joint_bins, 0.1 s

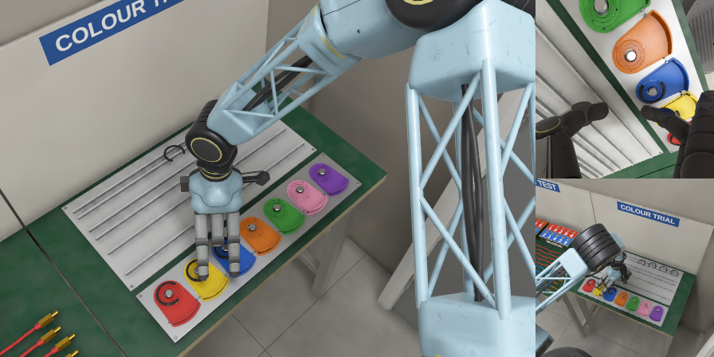R joints 37 55 34 111 -54 31 -117, 657 -95 36, 1 4 -100, -88 48 1, 48, tips 0 -37 158, 30 121 160, 0 35 160, -30 125 157. Torso joints 599. Camera 186 172 951, 44 -38 -81, -58 -81 6

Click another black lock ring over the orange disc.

125 130 127 119 137 131 133 81 128 128 128 128 128 128 128 128 128 128 128 128 127
